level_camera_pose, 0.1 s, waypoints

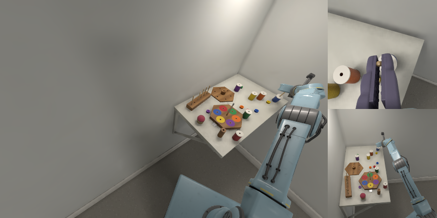R 784 521 605, 36 55 76, 90 0 -43, 4. Base. Camera 655, 0 76 65, 100 0 0
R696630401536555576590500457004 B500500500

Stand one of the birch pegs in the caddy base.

R695629401535558574590501457000
